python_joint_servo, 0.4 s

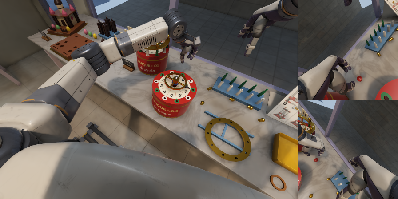R joints 85 44 -56 103 62 -98 48, 590 -208 311, 0 0 -100, 100 0 0, 96, tips 15 -12 123, 21 106 124, 4 106 125, -13 107 122, -28 104 102. L joints 76 16 -69 77 61 -64 18, 659 -37 158, 4 -4 -100, -76 64 -5, 36, tips 15 -21 124, 24 -72 125, 7 -72 126, -10 -41 65, -21 -39 59. Torso joints 633. Camera 118 18 551, 53 14 -84, 26 -97 0
right.servo_j([1.484, 0.764, -0.976, 1.799, 1.084, -1.713, 0.843])
right.gripper.move(0.096)
right.move_thumb(0.015, -0.012, 0.123)
right.move_index(0.021, 0.106, 0.124)
right.move_middle(0.004, 0.106, 0.125)
right.move_ring(-0.013, 0.107, 0.122)
right.move_little(-0.028, 0.104, 0.102)
left.servo_j([1.331, 0.281, -1.211, 1.347, 1.073, -1.124, 0.313])
left.gripper.move(0.036)
left.move_thumb(0.015, -0.021, 0.124)
left.move_index(0.024, -0.072, 0.125)
left.move_middle(0.007, -0.072, 0.126)
left.move_ring(-0.010, -0.041, 0.065)
left.move_little(-0.021, -0.039, 0.059)
torso.move(0.633)

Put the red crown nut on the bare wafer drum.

right.servo_j([1.486, 0.763, -0.975, 1.799, 1.086, -1.715, 0.844])
left.servo_j([1.236, 0.194, -1.278, 1.138, 0.966, -0.959, 0.337])
left.move_ring(-0.010, -0.040, 0.066)
